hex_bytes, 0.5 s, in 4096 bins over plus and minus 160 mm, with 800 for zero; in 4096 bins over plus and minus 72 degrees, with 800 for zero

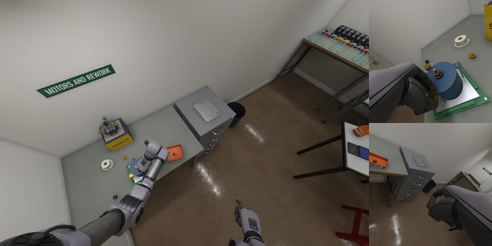R 261 773 -77, 0 100 -1, 31 0 95, 0, tips 32 78 94, 26 110 121, 5 41 64, -11 37 59, -27 36 54. L -264 914 189, 0 100 0, 73 0 68, 20, tips 15 -29 124, 22 -62 126, 5 -64 126, -11 -40 66, -27 -37 60. Base. Camera 1019, 0 87 50, 100 0 0

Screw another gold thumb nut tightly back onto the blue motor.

800800800800800800FFF8008008008008008008008008008008008008008008008008168027F7804DFBFB980C7447CB7EF85E7DA8008657D78038067CA8037FE7D0800800800
